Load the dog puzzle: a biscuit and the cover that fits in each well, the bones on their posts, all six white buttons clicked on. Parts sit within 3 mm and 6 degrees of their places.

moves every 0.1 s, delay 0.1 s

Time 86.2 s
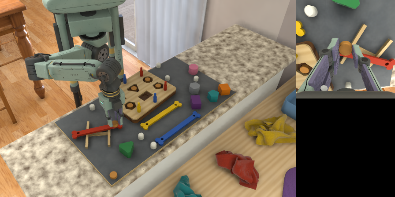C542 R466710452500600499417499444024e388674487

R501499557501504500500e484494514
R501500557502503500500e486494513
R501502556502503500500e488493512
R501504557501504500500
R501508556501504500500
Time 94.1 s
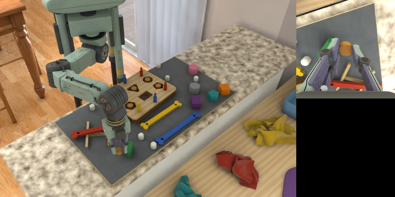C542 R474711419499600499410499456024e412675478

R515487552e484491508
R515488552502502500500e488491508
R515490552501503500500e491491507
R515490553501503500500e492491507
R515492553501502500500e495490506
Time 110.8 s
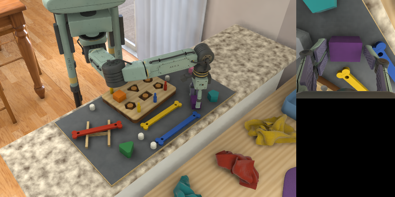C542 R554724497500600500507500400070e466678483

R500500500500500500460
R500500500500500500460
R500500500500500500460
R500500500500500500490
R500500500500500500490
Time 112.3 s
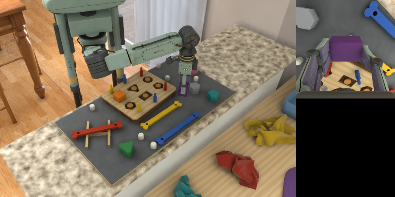C542 R536704499501600499480500402057e449665482

R445486507501518501500e448488503
R444492507501519501500e446492504
R445500507501518501500e446496506
R451514507501518501500
R461531506501518501500e461518499
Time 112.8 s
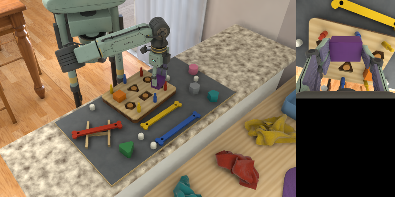C542 R504699503501600500446500416057e416660484

R476534503501514501500e479527492
R490527501e491521492
R498513501e499509496
R500505501
hold
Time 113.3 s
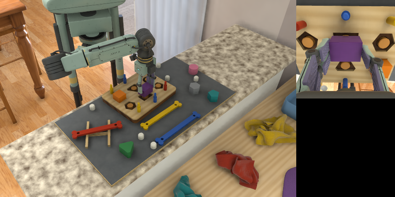C542 R496712504500600501433500425057e410668481

hold
hold
R500505499499501500500
R500509499
R500510500
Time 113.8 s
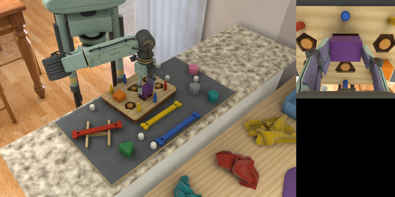C542 R496713503500600500433500426057e410669481

R500509500
R500508500
R500508500
hold
hold
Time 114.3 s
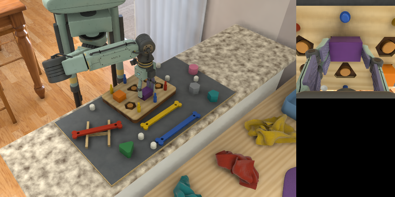C542 R496718504500600500433500426057e410671480

hold
R500500500500500500510
R500500500500500500508
hold
hold
R500494500
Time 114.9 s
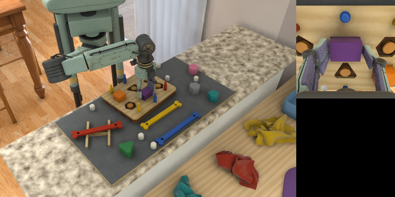C542 R496718504500600500433500426065e410671480

R500484500
R509475500
R525470501500498500500
R541473501e543480501
R551483501500497500500e551483501
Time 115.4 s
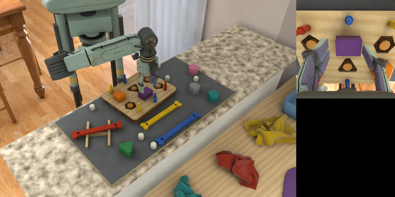C542 R500708504500600500434500425065e415667481

R556492501500497500500e555489502
R556498501500498500500e555495503
R558501501500498499500e556499505
R559504502499497499500e555502508
R558507501499497499500e555504511
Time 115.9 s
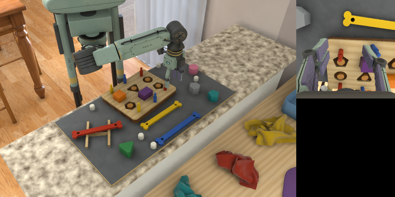C542 R532704505499600501437500422065e450662484

R557508501499498499500e553507513
R556509501499498499500e552509516
R557512501500497499500e553512519
R556516501500497499500e551514522
R554520501499497499500e548517524
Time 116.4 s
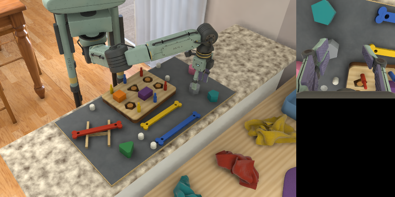C542 R559707506499600501441500419065e473666492

R540523501e535517518
R521524500e516512507
R505518498e501508497
R499509499e498503496
R500503500
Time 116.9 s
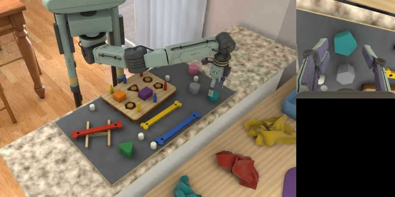C542 R575717507499600500443499418065e487673499

hold
hold
R500507499500500500496
R500514500
R500514500
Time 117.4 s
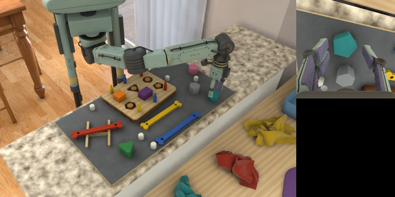C542 R575719507500600500443500418064e487673498

R500508500
R500503500
hold
hold
hold
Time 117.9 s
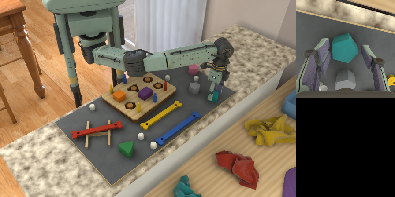C542 R575723507500600500443500418061e487675497

R500500500500500500460
R500500500500500500460
R500500500500500500460
R500500500500500500460
R500500500500500500460
R500500500500500500490
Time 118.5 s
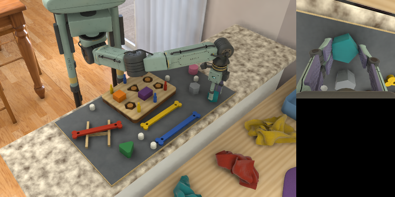C542 R575723507500600500443500418048e487675497

R500500500500500500490
R500500500500500500490
R500495500
R500486500
R493475502500499500500
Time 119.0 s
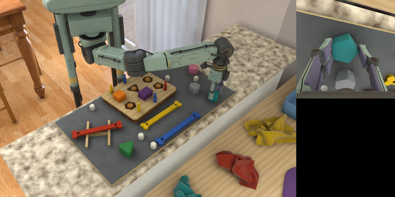C542 R575722507500600500443500418048e487675497

R480466505500498500500e483480496
R468463507500497500500e472476491
R462464509500497500500e467478489
R459468510501497501500e466481489
R458471510501497501500e466483490
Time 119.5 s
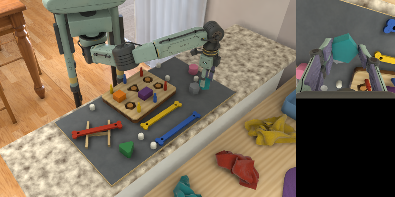C542 R561704510501600499447500415048e477666494

R456473511501497501500e465484491
R454474512501497501500e465488491
R454478512501497501500e469500488
R452482511500496501500e469504487
R451488511500496501500e466502489
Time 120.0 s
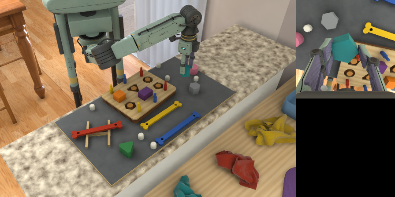C542 R538691516501600500452500413048e458659488

R450495512501497501500e462501490
R452509512501497501500
R459525510501497501500
R470538507501497501500
R482547504501497501500e482521489
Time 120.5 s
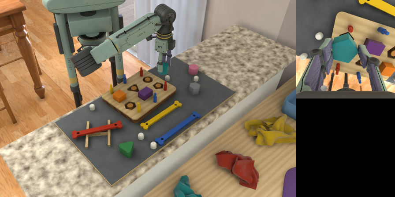C542 R513698521501600499457500410048e437665480

R492543502e487512494
R497528501e493505498
R499514501500499500500
hold
hold
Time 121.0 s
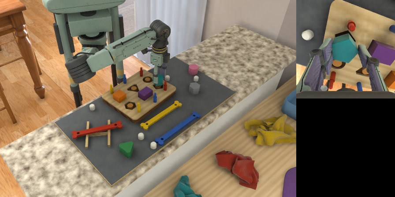C542 R510712522500600500459500409048e433669478

hold
hold
R500505500500501500500
R500510500
R500511500
R500508500
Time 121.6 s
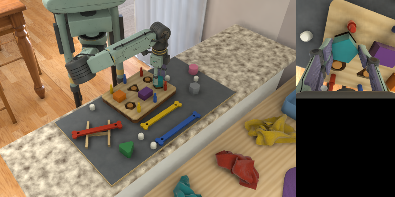C542 R510714522500600500459500409048e433670478

R500508500
R500508500
hold
R500501500
hold
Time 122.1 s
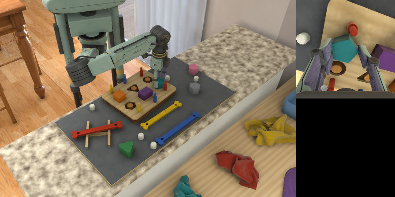C542 R510718522500600500459500409048e433672477

hold
R500500500500500500510
R500500500500500500508
hold
hold
R500494500
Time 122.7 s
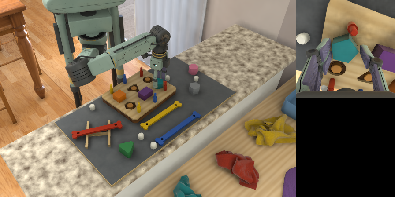C542 R510718522500600500459500409056e433672477

R500484500
R508479506500501500500
R522480516500504500500e525480510
R533487525500505500500e538479513
R537493529500506500500e547491511
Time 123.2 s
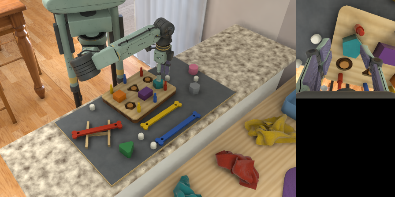C542 R516709526500600500455500410056e438667480

R538497530500506500500e551502510
R538499531500506500500e549501514
R538501530500506500500e545498517
R539502530500506499500e547507517
R538503530500506499500e545510518
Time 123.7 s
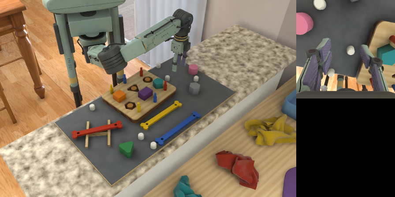C542 R538708544499600500445499416056e469665490

R538505530500506499500e542505523
R537508529500505499500e537501525
R535513527500505499500e533503524
R527518521500504499500
R513520510
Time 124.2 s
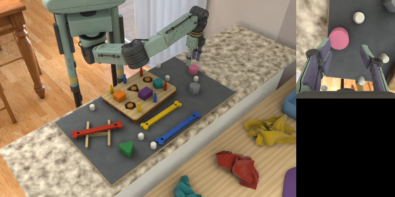C542 R555713558499600500438499422056e486667501

R503517502500501499500
hold
hold
hold
hold
R500507499500500500504
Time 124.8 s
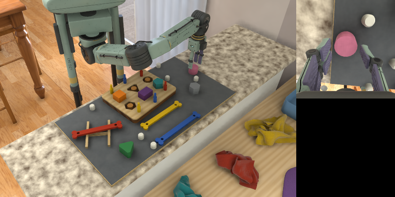C542 R557718560500600500437500423056e489670502

R500514499
R500514500
R500508500
hold
hold
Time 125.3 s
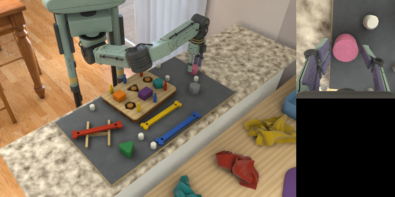C542 R557723560500600500437500423060e489672501

hold
R500500500500500500460
R500500500500500500460
R500500500500500500460
R500500500500500500460
R500500500500500500460
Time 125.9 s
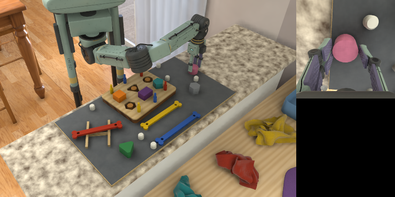C542 R557723560500600500437500423047e489672501

R500500500500500500490
R500500500500500500490
R500500500500500500490
R500495500
R500486500e498491503
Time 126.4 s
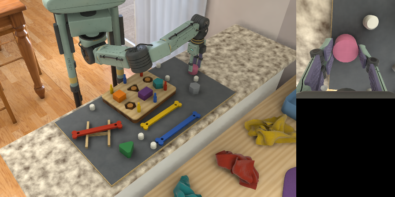C542 R557723559500600500437500423047e489672501

R491478496e490487498
R474474490500501500500e477486488
R460475483e465487479
R454480481e460490477
R452484480501501501500e458494477
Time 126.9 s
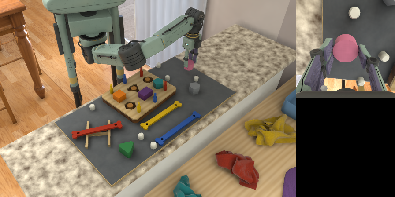C542 R548713555501600500436500423047e481666497

R452487480e457497478
R451489480500501501500
R450491480
R449493479500501501500
R450495479
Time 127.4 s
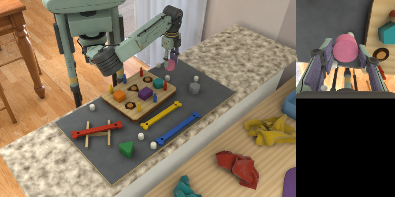C542 R522706544501600500435501424047e457665485

R451501479500501502500
R453510481e452516488
R466516486500501501500
R483517493
R496512498
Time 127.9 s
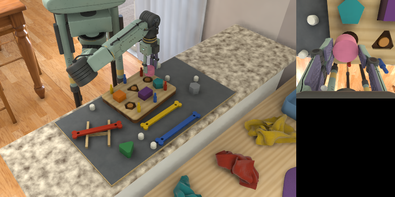C542 R498709534501600500433500425047e432674477

R500506500
hold
hold
hold
R500505500
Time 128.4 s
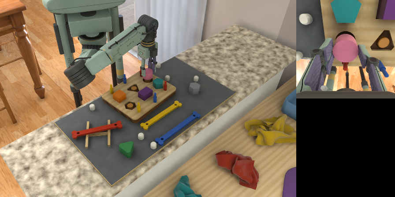C542 R498711534500600500433500425047e432674477

R500510501500499500500
R500511500
R500509500
R500508500
R500507500
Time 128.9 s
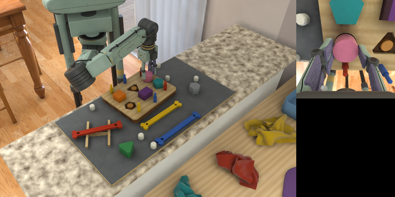C542 R498716534500600500434500425047e432676476

R500505500
hold
hold
R500500500501500500510
R500500500501500500508
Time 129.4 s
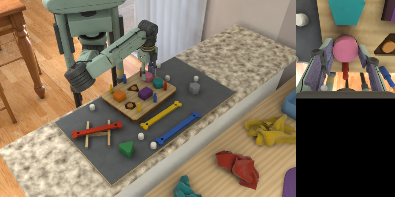C542 R498718534500600500434500425047e432677476

hold
hold
R500498500
R500489500
R503480499
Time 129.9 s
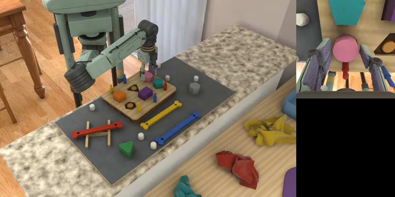C542 R498717534500600500434500425055e432678475

R521479495500502500500
R540484490499503500500
R552490488499503500500
R554495488500504500500
R555499487500504500500e538494509
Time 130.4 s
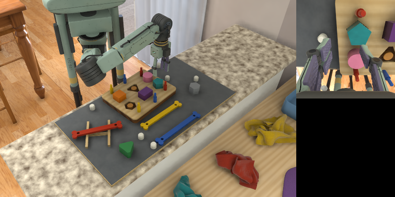C542 R515708530500600500431500428055e443672478

R556502486500504499500e538495511
R557504486499503499500e539498512
R555507487499503499500e539502513
R555512488499504499500e539506514
R549517489500504499500e533510512
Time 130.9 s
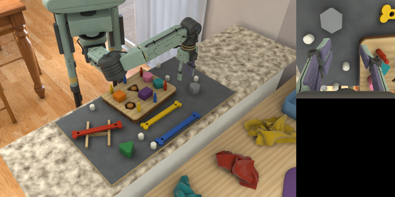C542 R547710523499600500426499433055e468671486

R531521493e520511506
R512521497
R501513500
hold
hold
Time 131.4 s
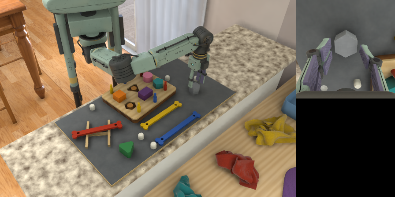C542 R555718521499600501424500435055e473675488

R500500500
R500501500500500500504
R500507500
R500513500
R500513500500499499500
R500509500
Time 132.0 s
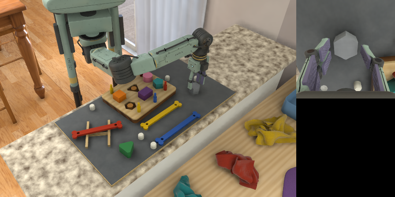C542 R555721521499600500424500434059e473677487

hold
hold
hold
R500500500500500500460
R500500500500500500460
R500500500500500501460
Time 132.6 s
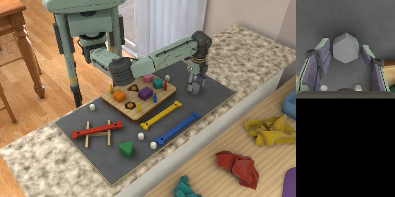C542 R555723521501600500425501434059e473678486

R500500500500500501460
R500500500499500500460
R500500500499500500490
R500500500500500500490
R500500500501500500490
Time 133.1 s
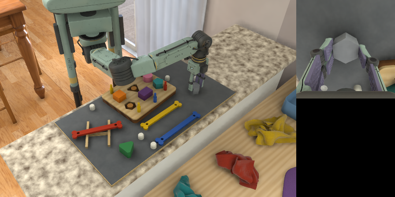C542 R555723521500600500425500434046e473678487

R500491500
R500476500e500486505
R491466496499498500500
R475465489499494500500
R461469482500490500500
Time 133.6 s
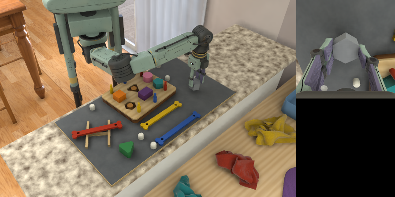C542 R552713520500600500426500432046e469672487

R454473479501489500500e458493486
R451477479501489501500e455495487
R451479479500489501500e456499488
R451482479500489501500e455498491
R449484478500489501500e448491496
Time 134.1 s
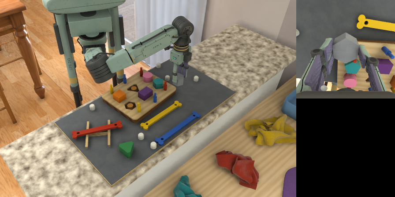C542 R531701510501600500440500420046e451670480

R449486478500489501500e448493499
R448488477500489501500e446494502
R449492477500489501500e446497504
R448496477500489501500e444498508
R449503478501489501500e444500512
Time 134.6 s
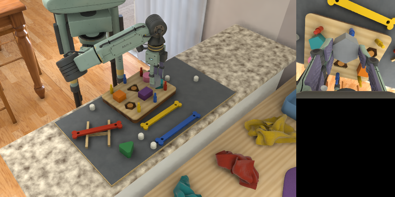C542 R501693497501600499459500409046e416668480

R450512479500489500500e443502516
R457525482500489500500e450511513
R469540487500489501500e459512512
R483541492500492501500e475512507
R493527497e488510502
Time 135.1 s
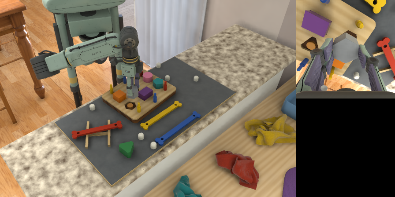C542 R480706487500600500478500403046e393672486

R498513499500499500500e496507499
R500505500e499501500
hold
hold
hold
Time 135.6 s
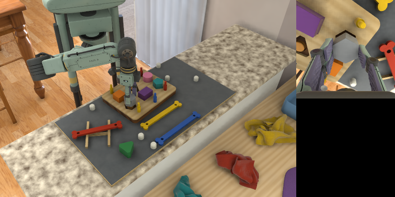C542 R479712487500600500479500402046e392674486

R500505500
R500510500
R500510500
R500508500
R500508500
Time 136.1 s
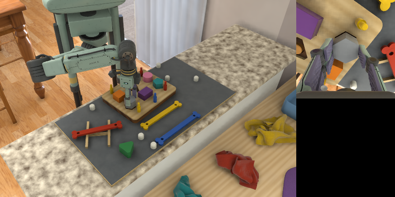C542 R479715487500600500479500402046e391675485

R500508500
R500505500
hold
hold
R500501500500500500510
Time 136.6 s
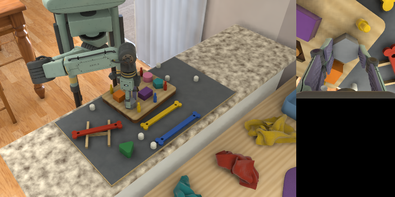C542 R479718487500600500479500402046e391677485

R500501500500500500508
hold
hold
R500494500
R500484500
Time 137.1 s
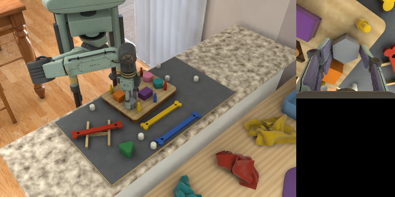C542 R479718487500600500479500402054e391677485

R500476491500497500500
R500475476500493500500
R500481462500489500500e505490501
R500489453500488500500e505487503
R499496451500488500500e508495498
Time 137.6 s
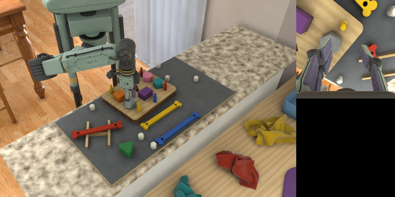C542 R479707475500600500491500400054e393673485

R500500450499488500500e511505493
R500503450499488500500e514509490
R500505450499489500500e515507491
R500506449499488500500e515496495
R499508450499488500500e516495496
